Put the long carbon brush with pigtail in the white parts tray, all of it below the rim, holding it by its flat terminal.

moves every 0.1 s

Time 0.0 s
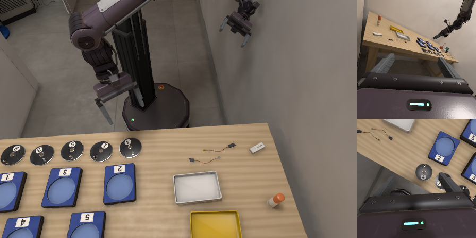C557 R458653353526590465422499438110e500553394 L559654458458507410416458536110e557596576

R499499501500500500496 L499499501
R506501499500498499500e502495503
R517504497499496498474e499488503
R529506494498493496500e501489505 L499500500
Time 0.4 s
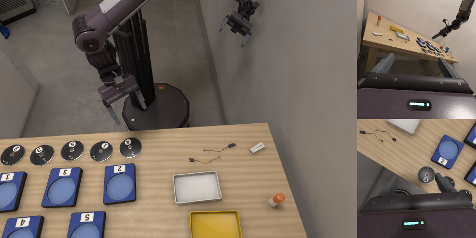C557 R461654353528589466424499436092e500551394 L559654458458507410416458536110e557596577

R540508491497490494460e505498507
R546511490497488494467e506505506
R547512491497487493460
R546513491497486493471
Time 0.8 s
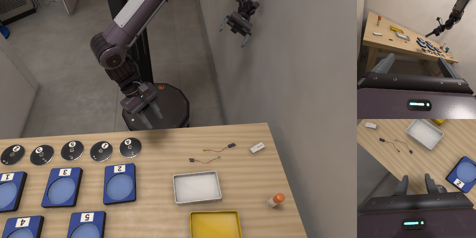C557 R482658349543585468436503423041e502551396 L559654458458507410416458536110e557596576

R545515491496485492500
R544516491496485491500
R543518492496484491500
R542521493496483491500
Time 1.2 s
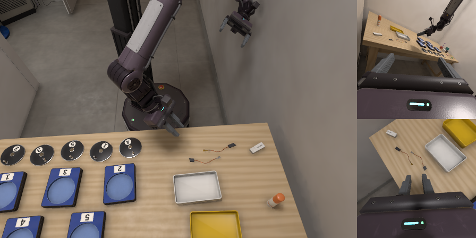C557 R505667345562576478460506408027e501559393 L559654458458507410416458536110e557596576

R539523493495482491500
R535525494495481490500
R530527495496481490500
R525527496496482490500
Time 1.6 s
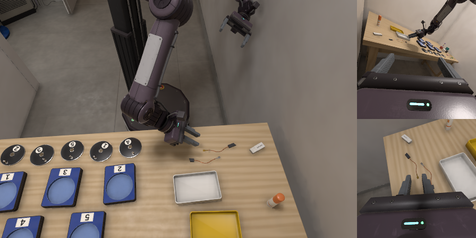C557 R521679342576564494489504401027e495575387 L559654458458507410416458536110e557596577

R519528497495483491500e476549492
R513526499496488493500e481544499
R508522502e490530504
R504514502e497516505
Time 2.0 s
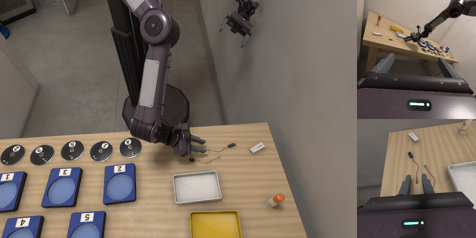C557 R526689342582558503503500400027e487593385 L559654458458507410416458536110e557596577

R501505502e500507503
hold
hold
R499499500
hold
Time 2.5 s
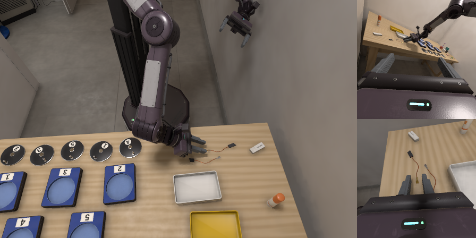C557 R527691342582558502503500400027e487594386 L559654458458507410416458536110e557596577

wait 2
R498499502
hold
R499499501
hold
R500500500500500500496
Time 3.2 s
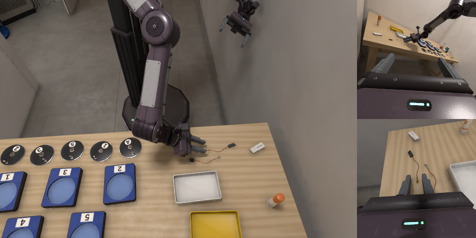C557 R527691342582558502503500400027e487594386 L559654458458507410416458536110e557596577

R500501500
R501503501
R501504501
R501504500
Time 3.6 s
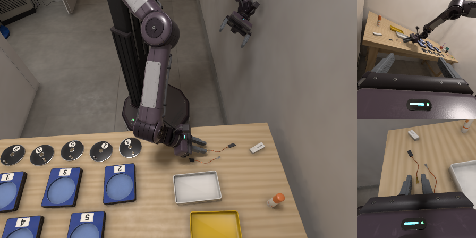C557 R527693342582558502503500400023e487595386 L559654458458507410417458536110e557596577

R501504500e499506503
R501504501e500507504
R501504502e499506502
R501504501e498505501
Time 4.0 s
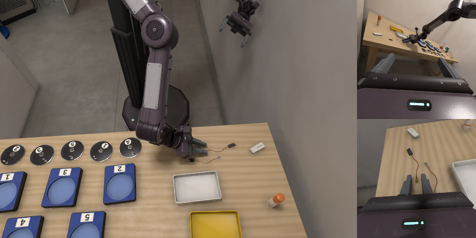C557 R528695342582558502503500400023e486598387 L559654458458507410417458536110e557596577

R501504501e498506502
R500505501e498506502
R500505501e498506502
R499499501
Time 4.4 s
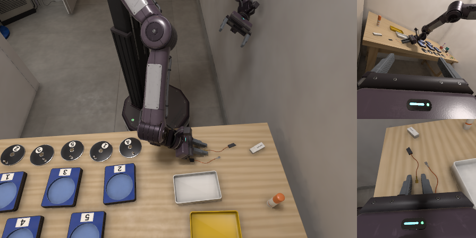C557 R528696342582557502503500400023e486600388 L559654458458507410416459536110e557596576

hold
hold
hold
hold
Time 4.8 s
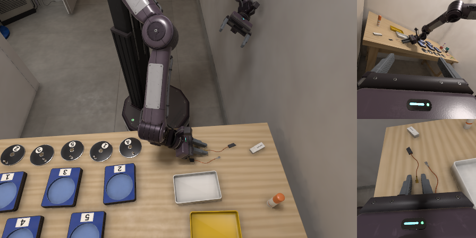C557 R528696342582558502503500400023e487599388 L559654458458507410417458536110e557596576

hold
R499499501500500500478
hold
hold
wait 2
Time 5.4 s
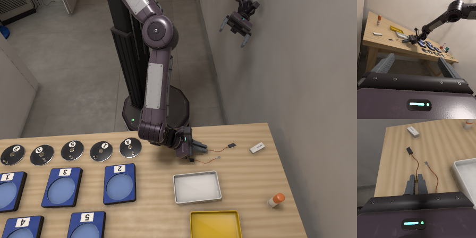C557 R528696342581558502503500400007e487599388 L559654458458507410416458536110e557596576

hold
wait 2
R499492501
R500485501e509495505
R506478502e517493511
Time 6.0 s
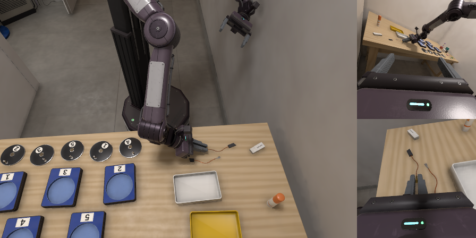C557 R528694342582558502503500400007e489598389 L559654458458507410416458536110e557596576

R514473504e521488513
R524467505
R531465507
R533464507500501500500
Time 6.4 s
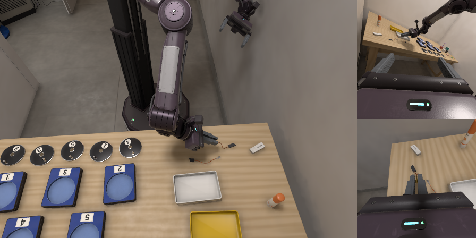C557 R539680344581558502503500400007e499589396 L559654458458507410417458536110e557596576

R531463506500502500500
R521464502500503500500
R511467497500503500500
R500472489500503500500
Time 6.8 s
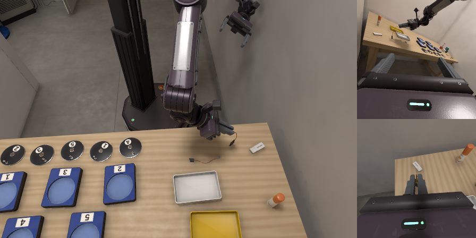C557 R549664345581558499499500400007e507577402 L559654458458507410417458536110e557596576

R491477481500503500500
R485485473501504501500
R483492467501504501500
R480496462500504500500
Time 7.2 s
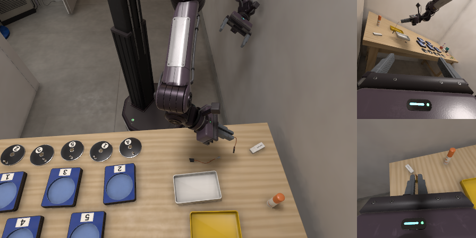C557 R544657333580559495493501400007e504574397 L559654458458507410417458536110e557596576

R478499460499504500500 L499499500
R478499459499504500500
R479499460500505500500
R480500463500504500500
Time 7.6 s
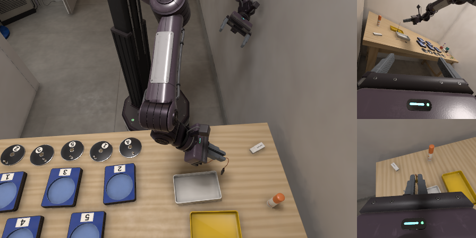C557 R535657315580560490487500401007e493577385 L559654458458507410416458536110e557596577

R482501467500503500500
R485502473499503501500
R488502479499503501500
R492502487500502500500
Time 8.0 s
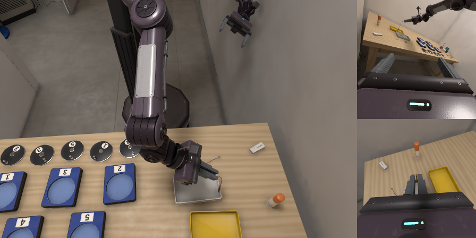C557 R529658301578560486483500402007e482581378 L559654458458507410416458536110e557596576

R495501493
R497500498500501500500
hold
hold
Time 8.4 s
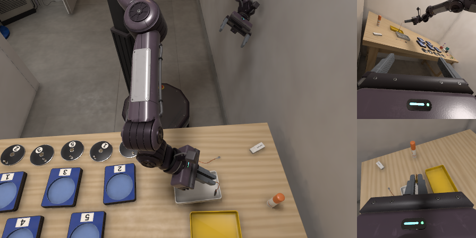C557 R528659299578560485481501402007e479582376 L559654458458507410416458536110e557596576

hold
hold
R500498503
hold
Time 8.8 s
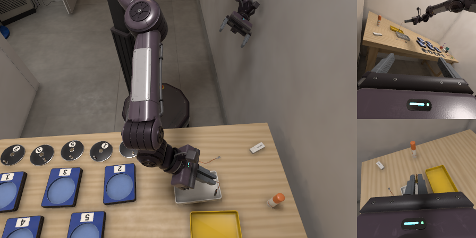C557 R528659299578560485481501402007e480582376 L559654458458507410416458536110e557596576

hold
R499499502
hold
hold
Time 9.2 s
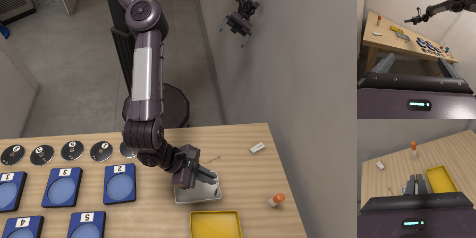C557 R528659299578560485481500402007e480582377 L559654458458507410416458536110e557596576

hold
hold
hold
hold
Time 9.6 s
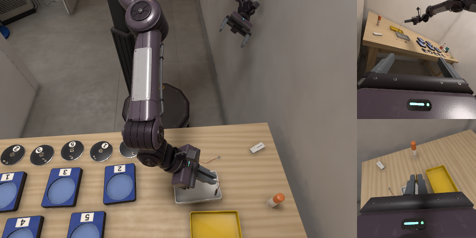C557 R528659299578560485481501402007e480582377 L559654458458507410416458536110e557596576

hold
R499507502
R499516502
R496518502
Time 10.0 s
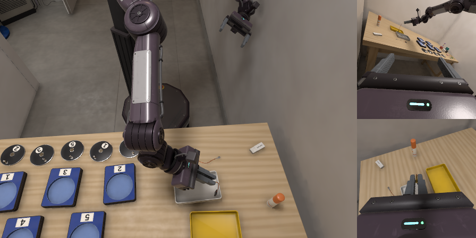C557 R528663300578560485481501402007e478584376 L559654458458507410416458536110e557596576

R491517504
R482514507
R476512509500500501500
R472515511500500504500
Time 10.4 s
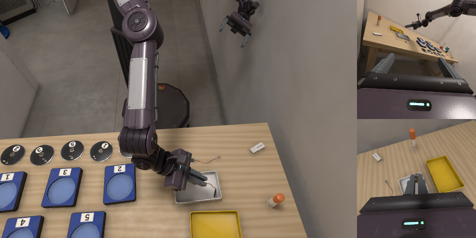C557 R523669301578560485481500402007e477588376 L559654458458507410416458536110e557596576

R472521511501500506500e495508500
R476527510502500507500e491511499
R479531508502500507500
R486532506501500506500
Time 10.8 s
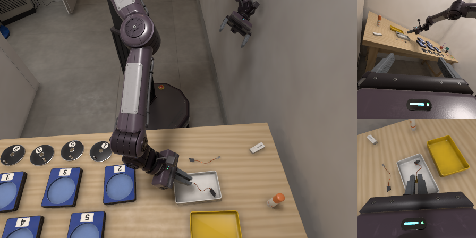C557 R510682305572569487481500402007e474593377 L559654458458507410416458536110e557596577

R492531504501500505500
R495524502
R497516502
R499508502
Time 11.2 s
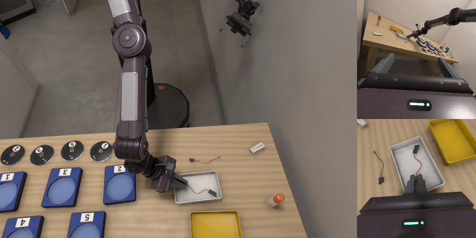C557 R508694306568572487481501402007e467600377 L559654458458507410416458536110e557596577

hold
hold
hold
hold
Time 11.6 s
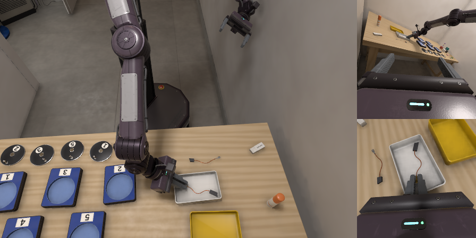C557 R508694306568572487481501402007e467600377 L559654458458507410416458536110e557596577

hold
hold
R499498501499500500510
R500498501499500500509
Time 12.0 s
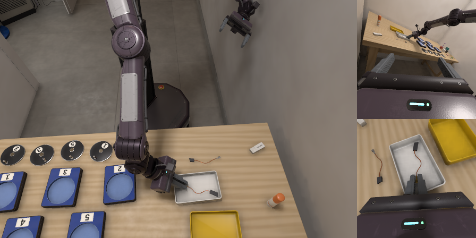C557 R508694306568572487481500402007e467600377 L559654458458507410416458536110e557596577

R500498502500500500500
hold
hold
hold
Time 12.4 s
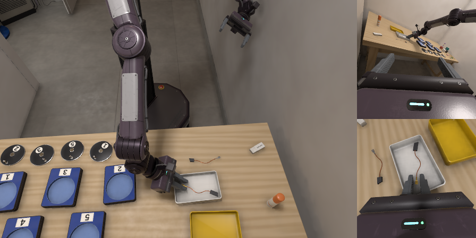C557 R508694306568572487481500402016e467600377 L559654458458507410416458536110e557596577

hold
R499490502
R499479502
R498468502500500498500
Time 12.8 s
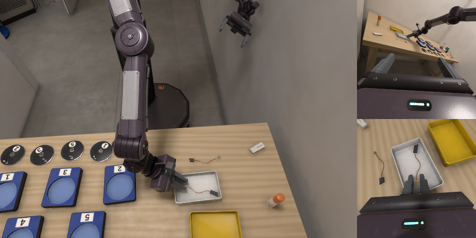C557 R508690306568572487481500402016e471597377 L559654458458507410416458536110e557596577

R496459503499500495540
R493455503498500492540
R491455504498499491540
R490462503499499492540
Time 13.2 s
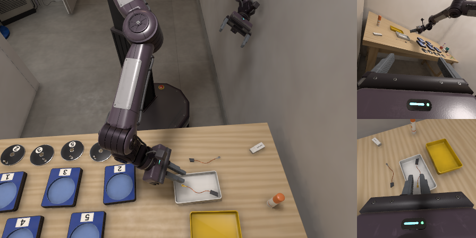C557 R505671306575564485481499402018e477588376 L559654458458507410417458536110e557596577

R491472503499500493540
R494485502499500496540
R498495502500500498540
R500498502500500499540
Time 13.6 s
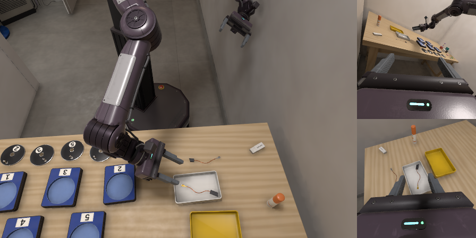C557 R503664307579559484481500402064e476586375 L559654458458507410416458536110e557596577

R500499502500500500540
R500499502500499500532
hold
R498499501500500500500
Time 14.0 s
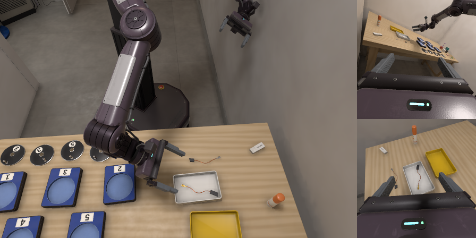C557 R503664307580559485481500402110e476587375 L559654458458507410417458536110e557596577

hold
hold
hold
hold
